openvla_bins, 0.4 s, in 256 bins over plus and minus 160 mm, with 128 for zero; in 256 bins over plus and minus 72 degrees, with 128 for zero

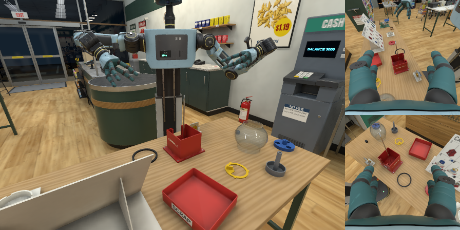R -209 -161 730, 69 72 2, -36 36 -86, 112, tips 19 -66 131, 19 66 131, -19 66 131, -19 -66 131. L 300 -259 840, -89 44 -9, -25 -30 92, 112, tips 19 66 131, 19 -66 131, -19 -66 131, -19 66 131. Base. Camera 519, -1 -92 -38

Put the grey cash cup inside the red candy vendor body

128 128 128 128 128 128 255 128 128 128 128 128 128 128 128 128 128 128 128 145 166 113 132 111 118 182 128 112 128 128 143 128 128 143 128 128 113 128 128 128 128
